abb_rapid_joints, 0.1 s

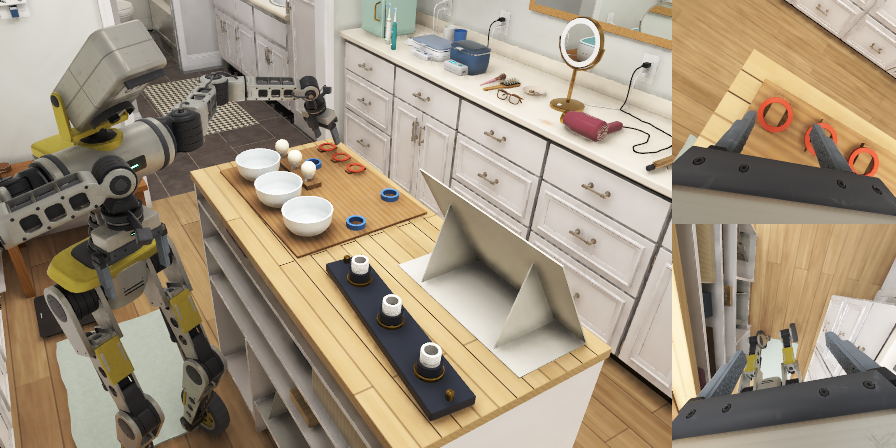R joints 111 47 -87 116 -69 100 -108, 359 -161 211, 0 0 -100, 0 -100 0, 110. L joints 91 127 -95 78 -105 67 -139, 68 782 64, 3 39 -92, 100 -7 0, 76. Torso joints 430. Base. Camera 1164 -606 881, -51 66 -55, 79 61 0
T_ROB_R: MoveAbsJ [110.8,46.5,-86.5,116.2,-68.7,99.9,-107.9], vmax, fine, tool0;
T_ROB_R: g_MoveTo 110.0;
T_ROB_L: MoveAbsJ [91.1,127.0,-95.2,78.3,-104.6,67.5,-139.4], vmax, fine, tool0;
T_ROB_L: g_MoveTo 75.7;
Set_torso [429.7];
Set_base [0.0,0.0,0.0];

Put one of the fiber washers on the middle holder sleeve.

T_ROB_R: MoveAbsJ [110.7,46.5,-86.6,116.3,-68.9,99.8,-107.9], vmax, fine, tool0;
T_ROB_L: MoveAbsJ [92.3,126.9,-96.1,75.1,-104.3,65.9,-142.8], vmax, fine, tool0;
Set_torso [431.0];
